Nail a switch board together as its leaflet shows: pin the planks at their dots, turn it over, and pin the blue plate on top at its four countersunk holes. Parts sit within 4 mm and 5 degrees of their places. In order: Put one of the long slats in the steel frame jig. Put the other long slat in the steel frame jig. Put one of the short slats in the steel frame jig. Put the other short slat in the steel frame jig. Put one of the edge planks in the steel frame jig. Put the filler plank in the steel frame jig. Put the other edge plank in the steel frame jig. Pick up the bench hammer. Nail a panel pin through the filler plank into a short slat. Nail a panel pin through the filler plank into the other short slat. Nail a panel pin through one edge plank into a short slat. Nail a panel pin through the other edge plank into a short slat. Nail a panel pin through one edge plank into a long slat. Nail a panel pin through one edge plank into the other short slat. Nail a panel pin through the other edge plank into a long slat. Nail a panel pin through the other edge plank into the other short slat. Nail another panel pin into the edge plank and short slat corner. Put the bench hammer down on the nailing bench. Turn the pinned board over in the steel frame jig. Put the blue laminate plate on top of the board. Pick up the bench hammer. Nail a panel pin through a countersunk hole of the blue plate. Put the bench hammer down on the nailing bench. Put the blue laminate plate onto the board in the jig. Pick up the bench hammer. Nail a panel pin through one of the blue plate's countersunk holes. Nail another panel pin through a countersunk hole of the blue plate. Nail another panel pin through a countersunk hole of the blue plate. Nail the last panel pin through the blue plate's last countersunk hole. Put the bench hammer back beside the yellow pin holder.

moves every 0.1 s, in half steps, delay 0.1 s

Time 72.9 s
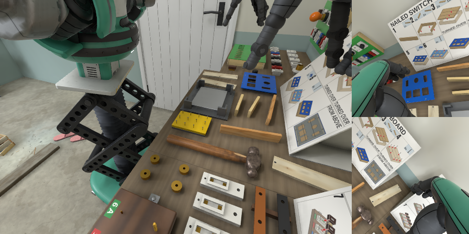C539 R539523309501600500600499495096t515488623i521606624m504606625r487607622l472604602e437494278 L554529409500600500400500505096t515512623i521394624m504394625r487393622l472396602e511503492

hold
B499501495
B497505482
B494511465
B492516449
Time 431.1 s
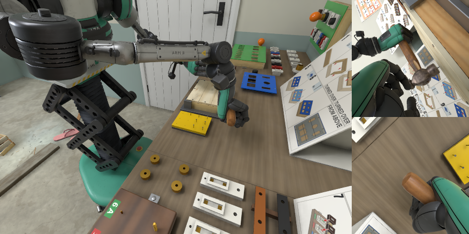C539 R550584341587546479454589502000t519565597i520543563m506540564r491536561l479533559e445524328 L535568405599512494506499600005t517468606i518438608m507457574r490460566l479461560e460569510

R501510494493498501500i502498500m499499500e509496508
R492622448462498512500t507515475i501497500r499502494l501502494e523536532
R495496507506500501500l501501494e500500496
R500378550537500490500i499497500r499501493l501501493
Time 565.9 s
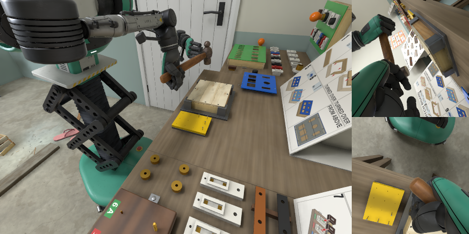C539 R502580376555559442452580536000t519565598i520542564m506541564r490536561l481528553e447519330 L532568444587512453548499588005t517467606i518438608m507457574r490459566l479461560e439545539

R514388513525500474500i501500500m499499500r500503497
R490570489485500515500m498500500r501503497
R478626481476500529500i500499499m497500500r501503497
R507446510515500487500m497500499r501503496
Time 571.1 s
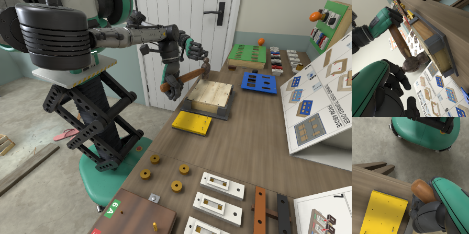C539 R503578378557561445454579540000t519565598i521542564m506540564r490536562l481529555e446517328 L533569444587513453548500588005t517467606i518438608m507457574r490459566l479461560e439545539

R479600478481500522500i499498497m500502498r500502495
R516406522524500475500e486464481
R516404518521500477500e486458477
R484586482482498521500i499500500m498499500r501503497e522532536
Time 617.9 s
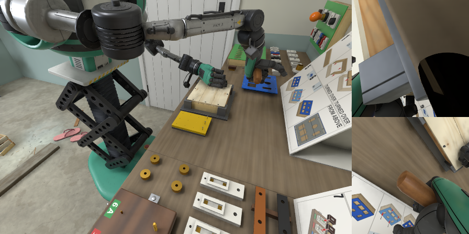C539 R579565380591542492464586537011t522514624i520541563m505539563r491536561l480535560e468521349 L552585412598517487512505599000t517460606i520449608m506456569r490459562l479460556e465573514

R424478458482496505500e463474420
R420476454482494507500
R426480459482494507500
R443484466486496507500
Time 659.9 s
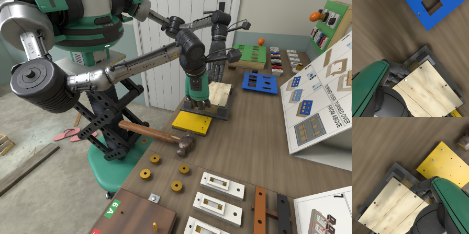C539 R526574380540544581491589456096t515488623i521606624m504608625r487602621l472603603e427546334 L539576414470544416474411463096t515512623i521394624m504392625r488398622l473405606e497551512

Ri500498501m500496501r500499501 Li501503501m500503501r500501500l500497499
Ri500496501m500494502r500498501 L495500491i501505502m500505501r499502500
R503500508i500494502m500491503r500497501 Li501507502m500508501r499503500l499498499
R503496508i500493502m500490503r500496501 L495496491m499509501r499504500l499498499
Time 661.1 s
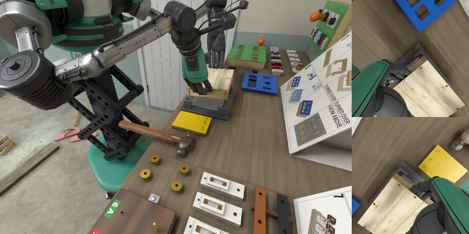C539 R524559381546544577501586450096t515488623i521603625m504605625r487603621l472603603e425541331 L537561415476545414463414465096t515512623i521396625m504395626r489397623l472398604e498547514

R477486523491498466500i499500500m499496502 L471484502479502469500m501505500
R478488521491498466500i499496501m500497503 L471488502481502468500m501504500
R478488521491498466500m501495503r500498500 L471490501481502468500m501502500
R479488519492498464500i501492503m502493503r500497500 L471490501481504468500i499507502m500502501
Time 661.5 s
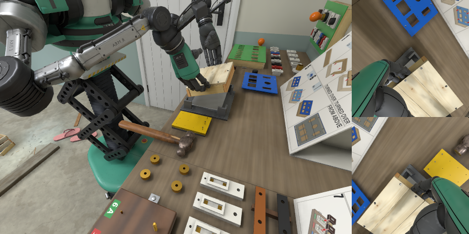C539 R519556383556540573520578441096t515488623i520606624m503608626r487603622l472603603e416542327 L533558417486541410444422474096t515512623i521396625m505394625r488398621l472399604e493548525

R479490519490498463500i502493502m502491502r500496500 L472492503483504469500i499507502m499501501
R480492520489496465500i503493503m502489501r500496500 L472492503483504469500i499507502m499502502
R480494520489496465500i503493502m502492500 L473496501483504469500i500507502m499504502r499501500
R480494520489498465500i501493502m500494499r500500501e459504495 L474496500481504468500m499505502e465496539
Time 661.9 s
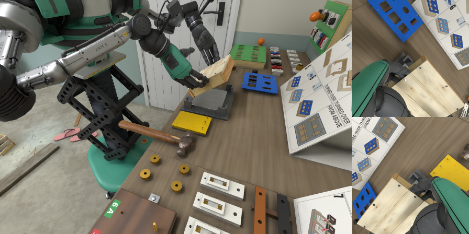C539 R515555384564534569537566434096t515488623i522603625m505606626r488599621l472603603e407543325 L529556418493535406427435481096t515512623i520394624m504392625r488398621l472399604e486549534

R480496520491498466500i500497501m499496499r500503501 L474496500481504468500i502507502m500507501r500501500
R482496521491496466500i498502500m497498499r500504500 L474498500481504468500m501509501
R483502519489496465500i496504498m496499499r500503499 L474502500483504469500i503507502m502509500r501501501
R483506519489496465500i496504498m496499501r500502499e460534515 L477508499483504469500m502508500r500500501
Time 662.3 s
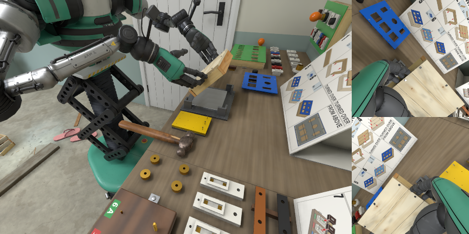C539 R512554386571525566549549428096t515488623i521605625m504607624r487603622l472603603e398544325 L525556420500526403414451487096t515512623i521395624m504394626r488399621l472399604e479548541

R483516519489496465500i497505498m498498502r501500499e456548525 L478516499481504468500i502507502
R486522518489496465500i501506498m502496504r501498500e452558536 L478522499481504468500i500507502m501505500
R486524516489496465500i505503499m505493504r501495501e450564546 L478526499484504467500i498507502m499503501r500500499
R486522516489496465500i508496502m508490504r500492502e447568557 L478526499484504467500i496507502m498501502
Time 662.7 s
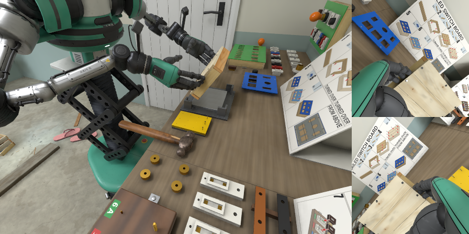C539 R509558388575515564559529424096t515488623i518611622m501612625r488605620l472603603e390552329 L522559421504516401405471491096t515512623i523397625m505396625r488398622l472399604e470553545

R488526517489496465500i508491503m508484503r499489503e445574572 L481530498483504469500i495507502m497500502
R491524516487496464500i504490503m507484502r498488503e444578589 L481528498483504469500i496507502m497500502l500497498
R491526516487496464500i499492503m503486502e444582613 L484528497484506467500m499503502
R493524516489496465500i494499500m498490500r498494502e448580634 L483528495483506469500i501509503m502506502r500501501
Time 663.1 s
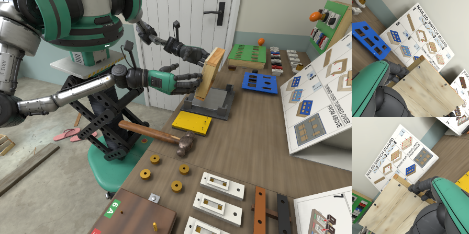C539 R507563388578504563563507422096t515488623i526601626m509605627r488598623l472603603e379566342 L520565422507505400401492493096t515512623i517393624m501390626r488398621l473399604e453565542

R495522515490496472500i492506498m493495499r498499500e462566636 L485524494485506474500i505511504m505509501
R496518514494494480500i492507497m492498498r499503499 L486518492491506481500i508513504m507509500r500502502
R500510511497494488500i492507497m492499498r503505498 L491510492494506489500i507513504m507508500
Ri497504498m494497499r506506497 Li505512503m504507500r499502501
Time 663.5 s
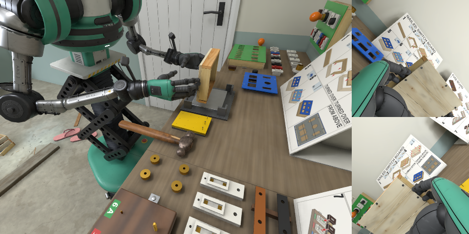C539 R505567389578496563563491422096t515488623i517608623m502608624r485601622l472603603e370579367 L518569423507497400401509493096t515513623i524397625m507394625r488398622l473399604e435576531

R502498510i504498502m499493502r507504498 Li500507502m499506500r499502499
Ri509492504m505490504r507501499 Li495502500m494503500r499500498
Rm509491504r505498501 Li492497499m492499500r500498497
Ri504493503m509490504r502495503 Li492494497m492497500r500498499
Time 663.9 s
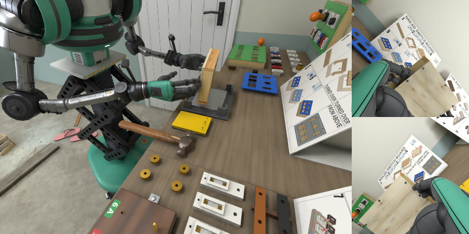C539 R505568389578495563562491422096t515488623i520607624m502612623r491605620l472603603e369580371 L518569423506495400401509493096t515513623i523399626m505397625r487400621l473399604e433577529

Ri502496501m508488503r496493504 Li492493497m492495500
Rm505486503r492491504 Li496493497m496497501r501500501
Rm499484502r493490502 Li502494498m503501502r501501501
Rm494485501r493492500 Li509500501m509507503r502503502
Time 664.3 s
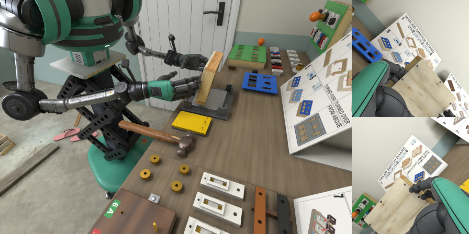C539 R505568389577495563563491423096t515488623i523601626m510607626r488600623l472603603e369580371 L518569422506496400401509494096t515513623i514389622m497387624r486395620l473399604e433577529

Rm492487501r494498499 Li509507503m509515503r503508504
Rm493490500r497504497 Li505507503m508516503
Rm493492501r503508496 Li500505502m507517502r502512503
Rm497492502r506509496 Li498501501m504516502r501512501
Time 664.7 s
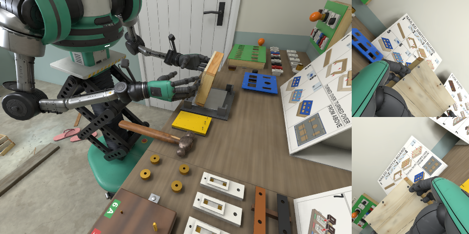C539 R505568389578495563562490422096t515488623i524601625m500606624r483598622l471604603e369580371 L518570423507496400401509493096t515513623i523394624m507392626r489397623l473399604e433577529

Rm502490503r505504500 Lm500513501r499507500
Rm505500501r502499502 Lm496500499r498499498
Rm504506499 Lm495491499r498493498
Rm503507499 Lm496489499r499493499
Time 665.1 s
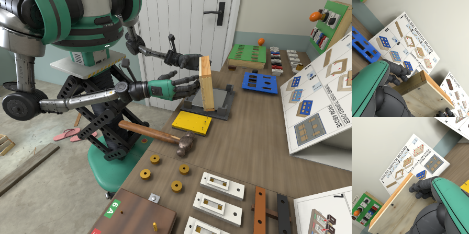C539 R505567390576495564564490424096t516488623i524601625m502600627r487603621l472603603e370580371 L518569422505495400401509495096t515512623i521397625m507404626r488405622l473399604e434577529

Rm501505499
R503498499
R504498500
R507500499
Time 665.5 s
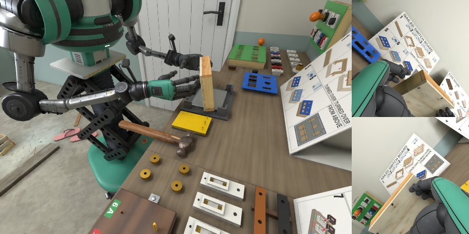C539 R506567390576495565564490424096t516488623i524601625m504605626r487602621l472603603e370580370 L518569422504495400401509495096t515512623i521397625m504394626r487399622l473398604e434577529

hold
R504500500
R506498501
R507498499
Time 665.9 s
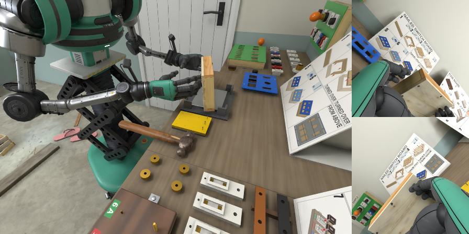C539 R507567390576495565564490424096t516488623i524601625m504606626r487602621l472603603e371580370 L518569422504495400401509495096t515512623i521397625m504394626r487399622l473398604e434577529

R505500498
R505500498
R504498500
hold
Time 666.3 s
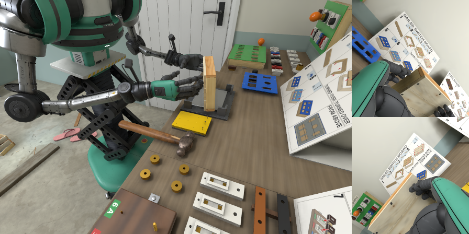C539 R508567390576495565564490424096t516488623i524601625m504606626r487602621l472603603e373580369 L518569422504495400401509495096t515512623i521397625m504394626r487399622l473398604e434577530

R502500501
hold
R500500500
hold
hold
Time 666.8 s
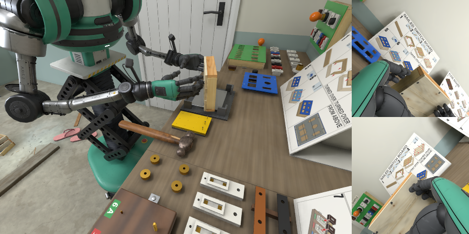C539 R508567390576495565564490424096t516488623i524601625m504606626r487602621l472603603e373580369 L518569422504495400401509495096t515512623i521397625m504394626r487399622l473398604e434577530

hold
hold
hold
hold
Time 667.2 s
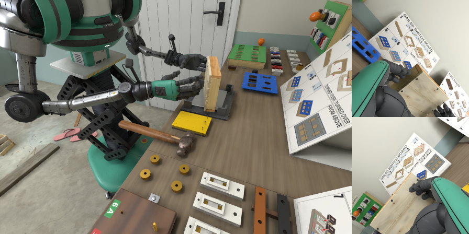C539 R508567390576495565564490424096t516488623i524601625m504606626r487602621l472603603e373580369 L518569422504495400401509495096t515512623i521397625m504394626r487399622l473398604e434577530

hold
hold
R499500497 L501498503
R491498481 L506496511503498503500
R481498459502500501500 L512494518503498508500
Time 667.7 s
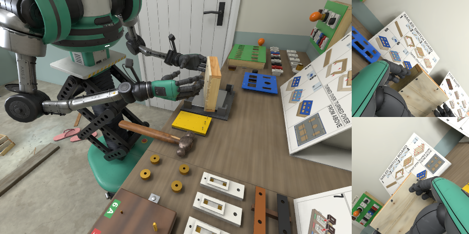C539 R508567390576495565564490424096t516488623i524601625m504606626r487602621l472603603e373580369 L518569422504495400401509495096t515512623i521397625m504394626r487399622l473398604e434577530

R475496441503496508500 L511488514505496519500
R480492437504492515500e482446402 L512480503505496528500
R496486450507490523500e506424372 L511478496507494534500
R509486474511486531500e529408364 L511478494508494536500
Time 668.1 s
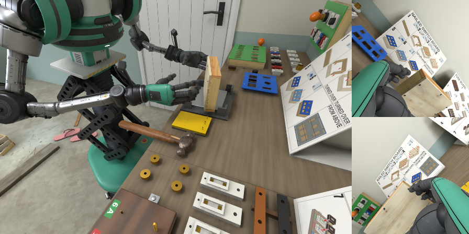C539 R504566380575497566566495425096t516488623i524601625m504606626r487602621l472603603e369574357 L520567424507499400400497493096t515512623i521397625m504394626r487399622l473398604e442571537

R517484486511484535500e546394370 L511478496510494537500e576456527
R518484488510484537500e551384387 L511478496509494534500e570460515
R516484488510486537500e553380408 L509478495509494534500e563464506
R515486485510486537500e550386430 L511478496509494534500e561466500
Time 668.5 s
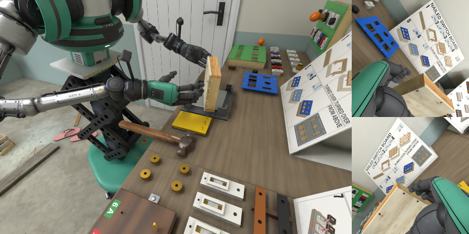C539 R507564376567508574572516433096t516488623i524601625m504606626r487602621l472603603e376554332 L522563423511507401405473488096t515512623i521397625m504394626r487399622l473398604e457562543

R516486483509486534500e543404451 L511478496510494533500e554472495
R515486485510486533500e539424467 L511480496508496532500e550480489
R517486486510486533500 L511480496508496532500e546484485
R516484488510486533500 L511480496508494532500e546488479
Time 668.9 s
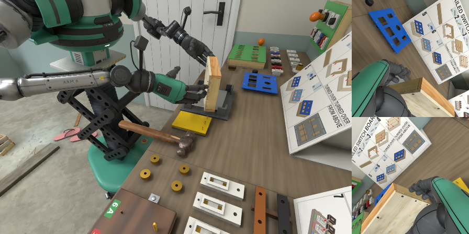C539 R510561373557517580572538441096t516488623i524601625m504606626r487602621l472603603e385535321 L525559422513515402414452481096t515512623i521397625m504394626r487399622l473398604e468557542

R518480488509484534500 L511478494507494534500
R519482491511484535500 L511480494506496535500
R522482490511484535500 L515482496506498535500
R525486493510488537500 L517490496506498535500
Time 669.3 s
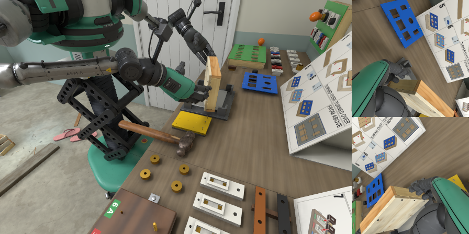C539 R513558371544523587565558452096t516488623i524601625m504606626r487602621l472603603e393530319 L527556422512523403429435475096t515512623i521397625m504394626r487399622l473398604e477555537

R528488495509492539500 L519496497506500535500
R530488496507498540500 L521498496506500537500
R532490497505500539500 L521498496506500537500
R534492497502500540500 L521498496504500537500
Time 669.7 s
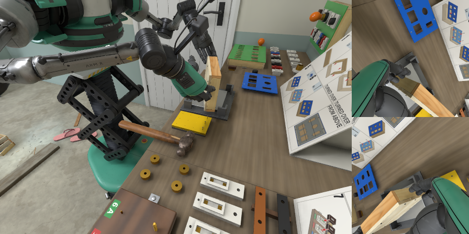C539 R518556370532526591550577460096t516488623i524601625m504606626r487602621l472603603e405530321 L531555421506530405448420471096t515512623i521397625m504394626r487399622l473398604e484555531

R534494497504498541500 L520498498504500537500
R534494497505500539500 L520498498504500537500
R532494497505500539500 L520498498504502537500
R533494495503500538500 L521498496504502535500
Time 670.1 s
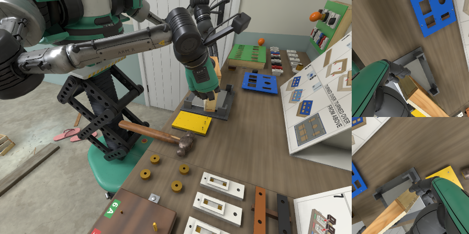C539 R524555369523531592526589464096t516488623i524601625m504606626r487602621l472603603e421529325 L535555420498533406470410469096t515512623i521397625m504394626r487399622l473398604e490554523

R535494496502500540500 L521498496506500535500e530480467
R534494497502500540500 L519500495506500537500e529476469
R531494498503500538500 L519500497504500535500
R529496498504500535500e582458571 L518500499503500532500
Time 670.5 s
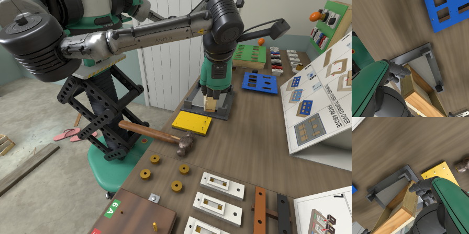C539 R530554368514533593500594466096t516488623i524601625m504606626r487602621l472603603e438524334 L538555420489535407494406466096t515512623i521397625m504394626r487399622l473398604e496551516

R528494497502500529500e574460580 L514498497504500526500
R521492496502500520500 L510498498503500519500
R510498498501500513500 L505498498501500512500
R503500499
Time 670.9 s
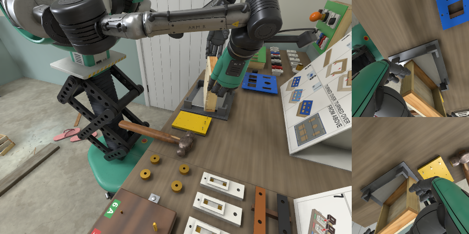C539 R535553368506533594481593469096t516488623i524601625m504606626r487602622l472603603e454517349 L541555419482534408512408463096t515512623i521397625m504394626r487399622l473398604e499548510

L500500500
hold
hold
hold
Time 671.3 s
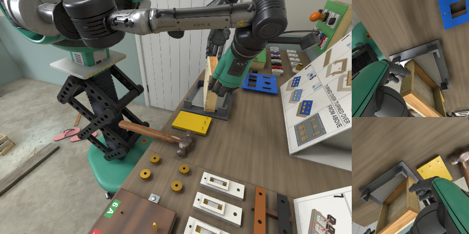C539 R536553368505533594478593469096t516488623i524601625m504606626r487602621l472603603e456516353 L541555419481534408514408463096t515512623i521397625m504394626r487399622l473398604e499548509

hold
hold
L500500500
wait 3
Lt505497501i500496498m500499499
Lt531479502i501488495m500491498r500496499l499497498
Lt555448490i503472485m500481496r499488497l497494497
Lt553421470i505464476m501467487r497469487l493486491
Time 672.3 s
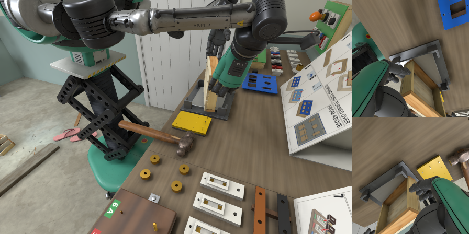C539 R536553368506533594478593469096t516488623i524601625m504606626r487602621l472603603e456516353 L542555419482534408514408463096t525507625i521395624m504392625r487398622l473398604e499548509

Lt518412454i504471477m501468484r496468484l489480483
Lt485432460i503484484m501478486r496472480l490483483
Li501495494m500488490r498486488l494491490
Lt486486492i501497496m500493494r499493493
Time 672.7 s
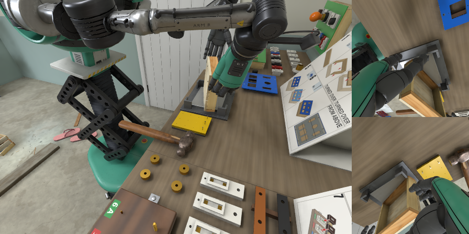C539 R536553368506533594478593469096t516488623i524601625m504606626r487602621l472603603e456516353 L542555419482534408514408463039t571411583i526359600m505354609r483362605l463381590e499548509

Lt494496498m500495495r500498497l499498497
Rt505503501i500503499m500501500 Lt497499500i500497497r500500499
Rt533523502i501514495m500509499r500503499 Lt498499499r500501500
Rt556553489i502525488m500524493r499515496l498504498 Li500497497r500501500
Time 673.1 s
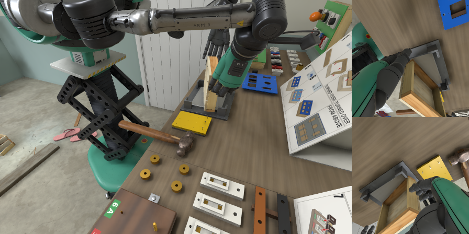C539 R536553368506533594478593469096t516489623i524602625m504606626r487602621l472603603e456516353 L542555419482534408514408463029t556397575i527358599m505347602r483357600l461380588e499548509

Rt552580469i503535476m500532487r497527489l494509494 Li500498497r499497496
Rt515588454i502526479m501535480r496534481l490515487
Rt486565462m501519488r496527481l491514487
Rm500510491r498514489 Li500499498r500496495
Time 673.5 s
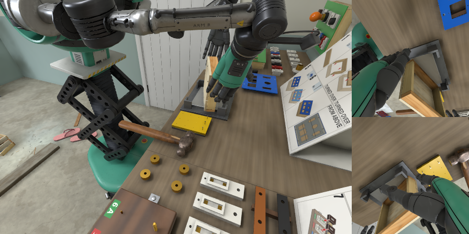C539 R536553368506533594478593469055t580568596i526636606m504641613r485629611l466612597e456516353 L542555419482534408514408463029t555396574i526357598m505347602r483359602l461380588e499548509

Rt485513493i500504495m500505495r499506494 Li500499498
Rt493505497i500504495l499502497 Li500499498
Rl499502497 B502500500
B509500499
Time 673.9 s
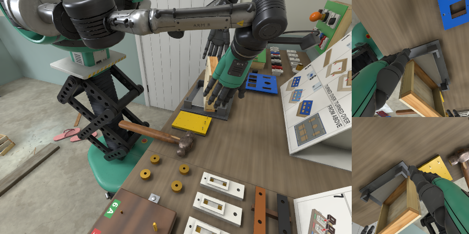C539 R536553368506533594478593469028t557603575i526639602m504653603r483645598l461621588e456516353 L542555419482534408514408463028t555396574i526359600m505347602r483358601l461380588e499548509

B517500499
B523500499
B523500499
B519500499
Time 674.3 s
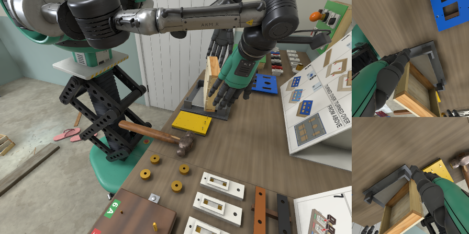C539 R540553365506533594478593469027t556604574i526639602m504653602r482645597l461620588e461516350 L547555417482534408514408463028t555396574i526359600m505347602r483358601l461379588e505548507

hold
hold
hold
hold
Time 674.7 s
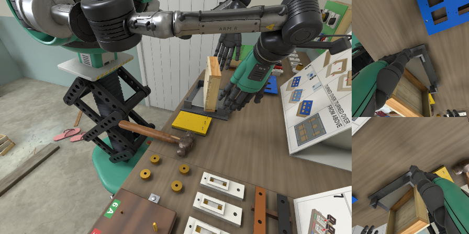C539 R545553363506533594478593469027t556604574i526639602m504653602r482645597l461620588e465516348 L552555414481534408514408463028t555396574i526359600m505347602r483358601l461379588e509548504

R503502497
hold
hold
hold
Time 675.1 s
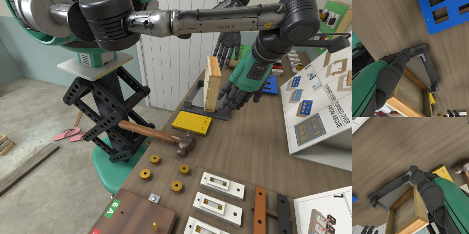C539 R545553363506533594478593469027t556604574i526639602m504653602r482645597l461620588e465516348 L551555414481534408514408463028t555396574i526359600m505347602r483358601l461379588e509548505

R489500521505498502500 L485500494494502504500
R482504540512494507500 L475502487489506510500
R478506551515492511500 L467504481485508515500
R477506553517492512500 L467502481485506515500
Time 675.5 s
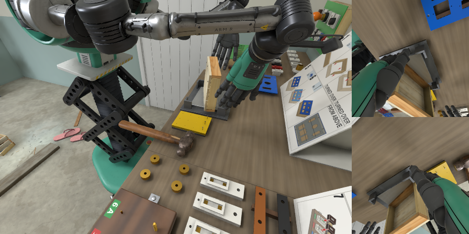C539 R543553367504529596477593472027t556604574i526639602m504653602r482645597l461620588e464518347 L549555413479530407516407466028t555396574i526359600m505347602r483358601l461379588e508550504

R479504548516494509500 L471504485488506512500
R484502537512496507500 L478502490490504509500r500501500
R491500520 L487500494r500497496
R497500507502498501500
